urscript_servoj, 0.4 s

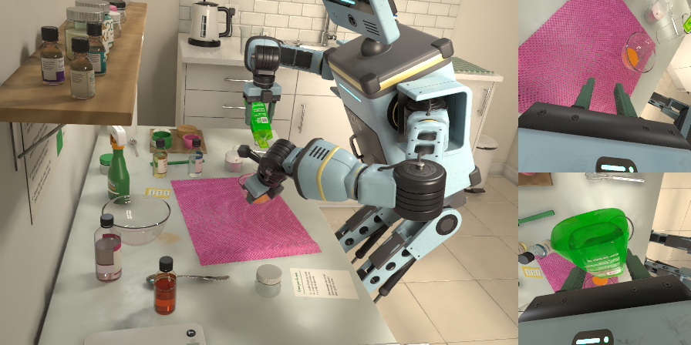R joints 117 44 -79 128 94 -102 -17, 388 -177 188, -1 -7 -100, -98 -20 2, 64. L joints 105 65 -87 115 107 -53 -15, 460 191 116, 5 -63 -78, -83 -45 32, 36. Torso joints 375. Base. Camera 744 1284 714, -23 -88 -43, -97 20 10
servoj([2.0425, 0.7675, -1.3839, 2.2406, 1.6464, -1.7825, -0.2959]) # right
rq_move(106) # right
servoj([1.8409, 1.1279, -1.5231, 2.0104, 1.8717, -0.9264, -0.2602]) # left
rq_move(171) # left
set_torso([0.375])
set_base([0.000, 0.000, 0.0000])

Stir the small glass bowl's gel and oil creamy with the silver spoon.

servoj([2.2812, 0.3383, -1.6677, 1.9724, 1.6899, -1.7381, -0.2539]) # right
rq_move(113) # right
servoj([1.8448, 1.1321, -1.5204, 2.0151, 1.8737, -0.9287, -0.2584]) # left
set_torso([0.373])
